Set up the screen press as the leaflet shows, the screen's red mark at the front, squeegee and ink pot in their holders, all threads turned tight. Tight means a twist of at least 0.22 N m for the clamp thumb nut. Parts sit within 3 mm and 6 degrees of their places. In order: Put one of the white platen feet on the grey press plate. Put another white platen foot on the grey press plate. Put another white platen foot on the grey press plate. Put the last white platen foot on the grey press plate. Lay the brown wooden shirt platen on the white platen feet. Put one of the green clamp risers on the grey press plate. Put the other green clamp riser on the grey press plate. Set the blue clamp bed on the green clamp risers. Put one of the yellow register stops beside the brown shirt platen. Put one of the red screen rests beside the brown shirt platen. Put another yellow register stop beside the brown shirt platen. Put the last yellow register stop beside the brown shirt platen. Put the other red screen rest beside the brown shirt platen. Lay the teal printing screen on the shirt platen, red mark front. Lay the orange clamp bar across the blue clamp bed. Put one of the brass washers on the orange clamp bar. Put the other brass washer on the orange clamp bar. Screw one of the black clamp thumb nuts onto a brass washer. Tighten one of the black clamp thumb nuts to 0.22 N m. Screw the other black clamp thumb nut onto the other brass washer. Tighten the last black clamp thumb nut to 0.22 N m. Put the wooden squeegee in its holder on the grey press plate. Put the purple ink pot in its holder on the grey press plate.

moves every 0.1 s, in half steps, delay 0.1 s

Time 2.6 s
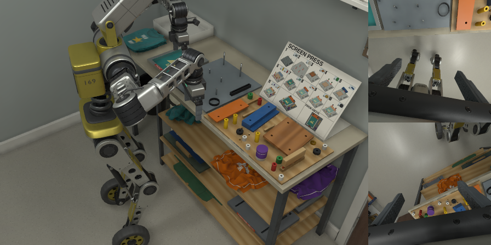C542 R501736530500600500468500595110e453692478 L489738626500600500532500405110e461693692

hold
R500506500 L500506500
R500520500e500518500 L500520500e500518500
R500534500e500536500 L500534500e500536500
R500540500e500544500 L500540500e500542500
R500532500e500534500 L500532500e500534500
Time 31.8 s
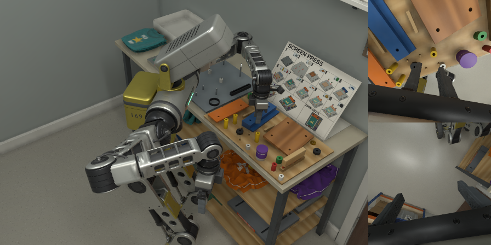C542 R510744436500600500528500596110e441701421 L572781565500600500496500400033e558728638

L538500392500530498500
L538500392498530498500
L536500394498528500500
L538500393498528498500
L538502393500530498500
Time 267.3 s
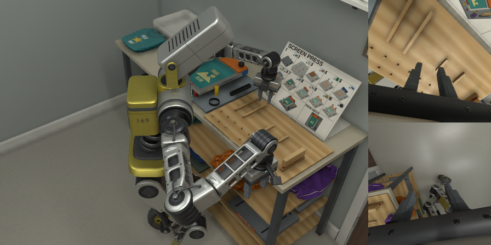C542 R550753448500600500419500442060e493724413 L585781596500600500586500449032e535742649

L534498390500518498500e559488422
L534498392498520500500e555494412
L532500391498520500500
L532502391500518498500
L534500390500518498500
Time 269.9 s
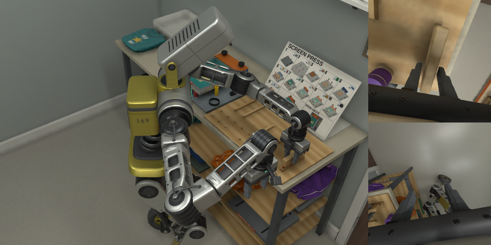C542 R550753448500600500419500442060e493725413 L602801527501600500558499418032e554742580

hold
L500500500500500500500
hold
L500494500
L500468500
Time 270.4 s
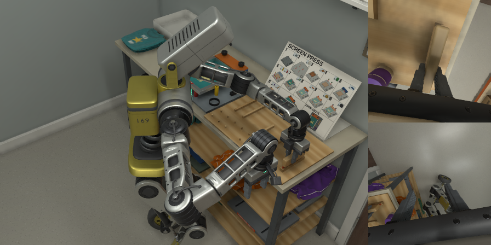C542 R550753448500600500419500442060e493725413 L602801527501600499558499418020e554742581

L499442506
L486442540
L474462579
L467482603502500500500e502516624
L464494608
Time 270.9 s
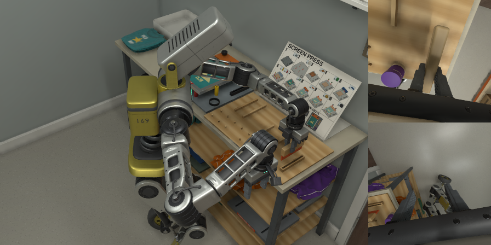C542 R550753448500600500419500442060e493725413 L600790535502600499558498418020e556738594

L462500608502500500500
L462500608
L462502608
L462502608502500502500
L462502610504500499500
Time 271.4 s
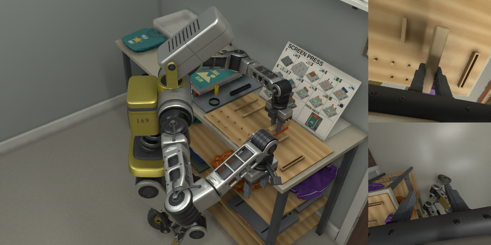C542 R550753448500600500419500442060e493725413 L590789564503600500558498418020e551742625

L462502610
L464502608
L464500608502500500500
L464500608
L464500608502500500500
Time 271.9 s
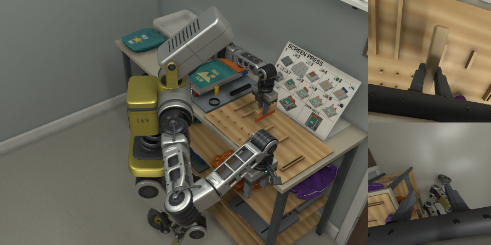C542 R550753448500600500419500442060e493725413 L581789593504600501558499418020e535741649

L464500608502500500500
L464500608
L464500606502500500500
L464500606
L464500606502500500500
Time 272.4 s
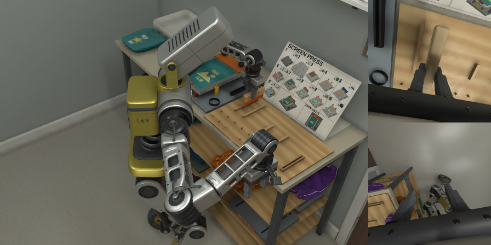C542 R550753448500600500419500442060e493725413 L571790621505600503558499418020e513736666

L464500606503498497500
L467502601
L469506593502500500500
L479512566
L488516537502500500500
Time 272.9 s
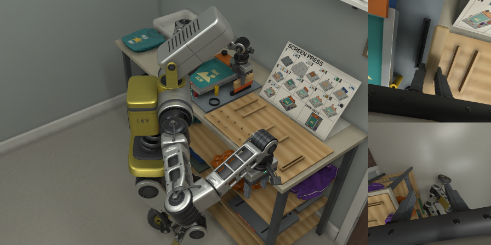C542 R550753448500600500419500442060e493725413 L562790649507600504558499419020e492730672

L495512515
hold
hold
hold
L502502500
L504506499
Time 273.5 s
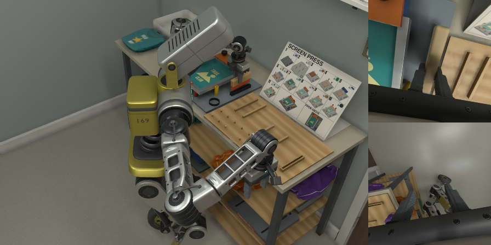C542 R550753448500600500419500442060e493725413 L561793654507600505558500419020e489729673

L504508499
L502510500
L500508498
L500506498
L502504498
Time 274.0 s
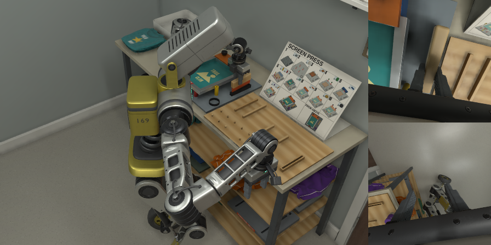C542 R550753448500600500419500442060e493725413 L561795654507600505558500419020e489729673

L502502498
L500502498
L498506498498500500500
L498508498497500503500
L500510500497500505500
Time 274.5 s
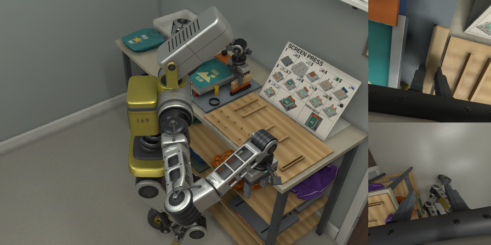C542 R550753448500600500419500442060e493725413 L561796653506600505558500418020e490730673

L502510502495500505500
L502510502495500505500
L502510502495500505500
L500512500497500505500
L500510500
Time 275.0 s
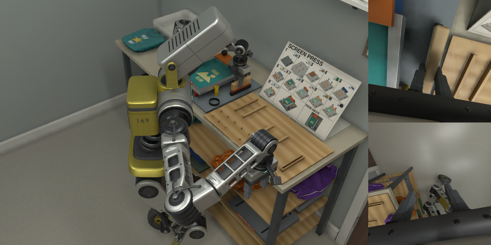C542 R550753448500600500419500442060e493725413 L561799654502600500558499418020e492731672

L500506500
hold
hold
L500502500500500500510
L500502500500500500508
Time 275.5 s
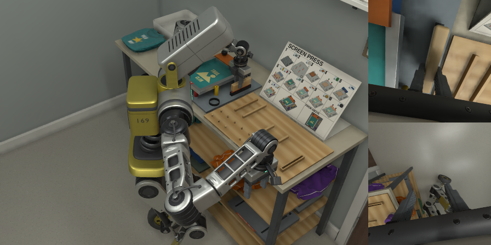C542 R550753448500600500419500442060e493725413 L562800654500600500558500418024e493732672

L500498500
L500474500
L502444500
L505428474500506500500
L507430445500512500533
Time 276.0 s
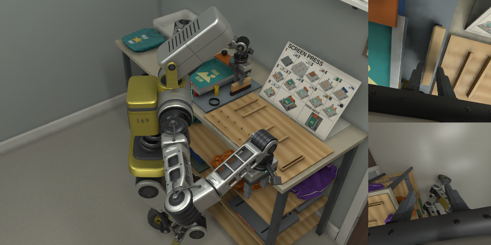C542 R550753448500600500419500442060e493725413 L562793653501600500558500418028e492731672

L510452416500516502500
L513476399500520502500e555508490
L516492392500522500500
L513498391500522500500
L513500389498522500500
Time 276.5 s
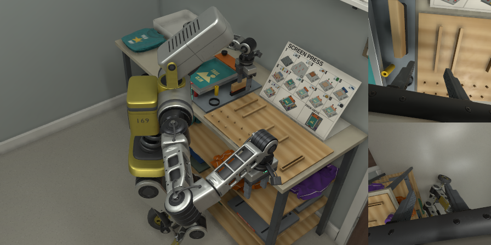C542 R550753448500600500419500442060e493725413 L565784629500600500543500410061e503732670

L515500390498522500500
L515500390500522500500
L513500391500524500500
L513500391500524500500
L515500390500522500500
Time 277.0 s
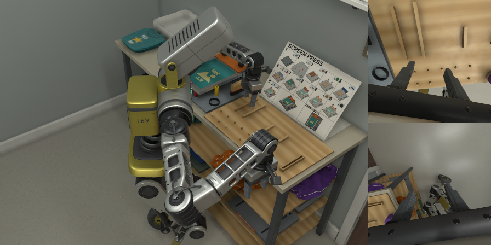C542 R550753448500600500419500442060e493725413 L568784599500600500522500403061e525737659

L515500390498522500500
L513500391498522500500
L513500391500522498500
L515500390500522498500
L515500390500522500500
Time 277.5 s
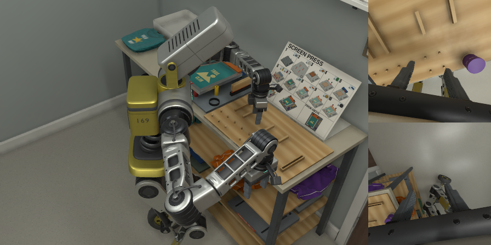C542 R550753448500600500419500442060e493725413 L572784570500600501502501400061e544740638

L513502391498522500500
L513510397498522498500
L512518405500520498500
L510524432500514500500
L505530464
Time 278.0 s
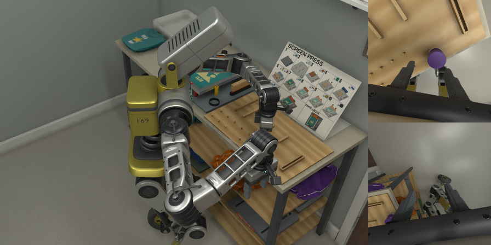C542 R550753448500600500419500442060e493725413 L575786542500600501483501402061e555740613

L502524489498502498500
hold
hold
hold
L500520500
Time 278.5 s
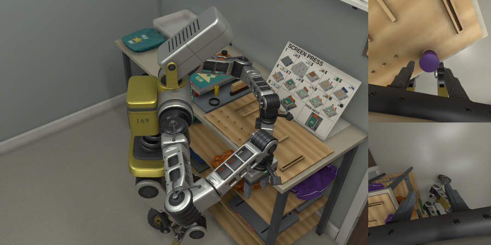C542 R550753448500600500419500442060e493725413 L575790540500600500481500402061e555742609

L500542500
L498556500
L498554500
L498546500
L500534500
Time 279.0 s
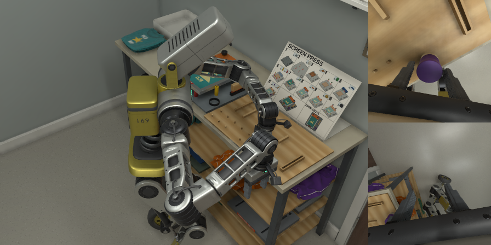C542 R550753448500600500419500442060e493725413 L575801540500600500481500402061e554747609

L500520500
hold
hold
L500498500500500500475
hold
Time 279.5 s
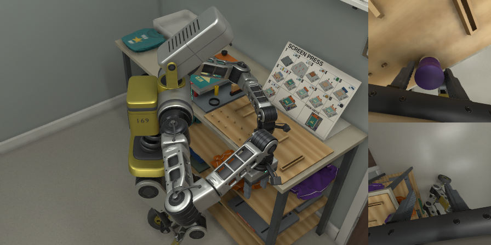C542 R550753448500600500419500442060e493725413 L575805540500600500481500402061e553749609

hold
hold
L498496502
L494474511
L487452525
L473458555500496500500
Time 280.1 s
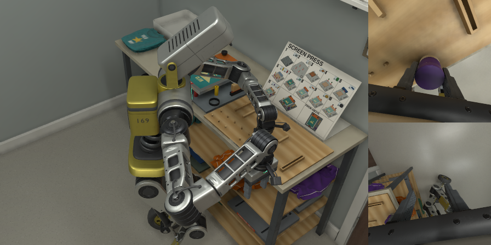C542 R550753448500600500419500442060e493725413 L575803541500600500481500402048e553748610

L459478585500494502500
L452492600500494502500
L451498603500496502500
L449500603500496502500
L449500603500494502500
